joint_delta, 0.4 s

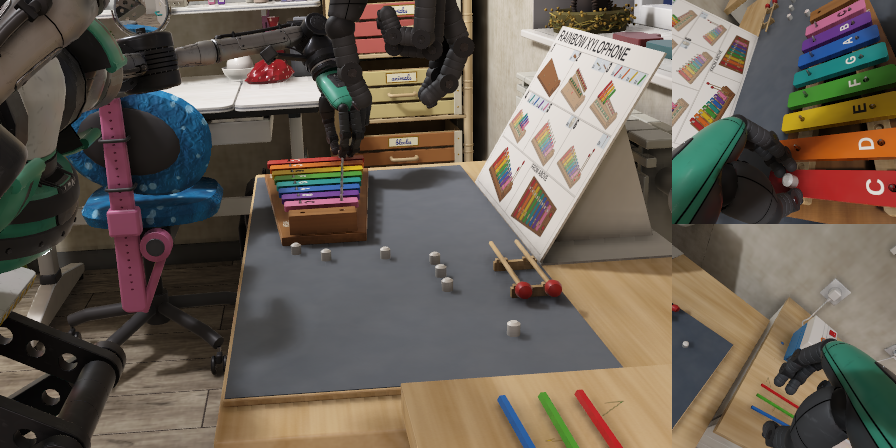R joints 126 71 -64 118 86 -97 46, 505 -261 299, 0 0 -100, 100 0 0, 36, tips 15 21 124, 24 73 125, 6 72 125, -10 40 66, -21 39 60. L joints 84 80 -56 51 119 -93 -88, 495 596 68, 0 -1 -100, -50 86 0, 18, tips 16 -30 124, 23 -61 125, 7 -63 125, -10 -42 57, -22 -41 52. Torso joints 87. Camera 434 -939 403, 3 96 -29, 100 -4 -5

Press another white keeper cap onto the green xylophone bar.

R499501500501500501500500t500501500i500499500m500500500r500500500l500500500 L520502511508485480520505t499501500i501496500m500497500r500501506l500501506
